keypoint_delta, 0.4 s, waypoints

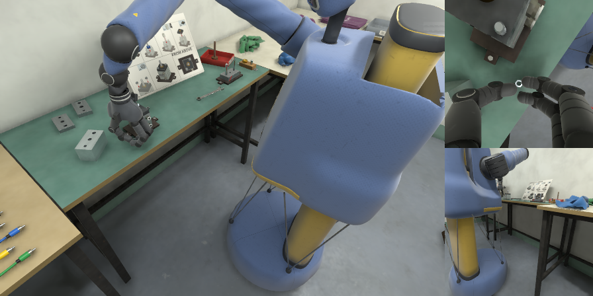R -296 594 639, -1 100 0, 97 1 -24, 3, tips 0 -15 159, 15 14 161, -15 8 159. Base. Camera 1420, 3 69 72, 100 -4 0

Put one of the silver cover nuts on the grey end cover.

R502444525503499492495499509t500503498i500495498m500500500
